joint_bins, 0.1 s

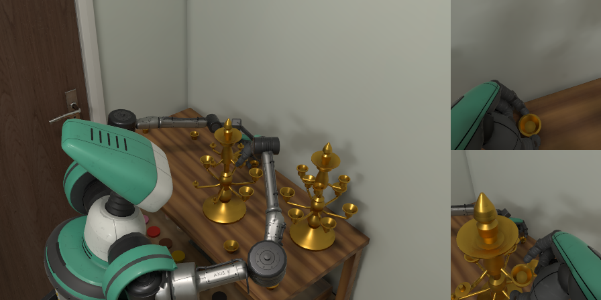R joints 111 21 -70 88 97 -65 42, 512 123 264, -29 42 -86, 80 60 2, 29, tips 15 16 125, 15 77 126, 6 44 74, -10 40 65, -21 39 60. L joints 99 64 -94 76 99 -35 31, 687 349 25, 14 -48 -87, -97 -24 -2, 18, tips 16 -24 124, 15 -70 125, 6 -44 66, -10 -41 58, -21 -40 53. Torso joints 158. Base. Camera -166 -1066 1336, 36 71 -61, 90 -44 4

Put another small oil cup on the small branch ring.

128 129 128 128 128 128 127 78 128 128 128 128 128 128 128 128 128 128 128 128 128 128 128 129 128 128 129 127 127 129 9 128 128 128 128 128 128 128 128 128 128 128 128 128 128 128 128 128 128 128
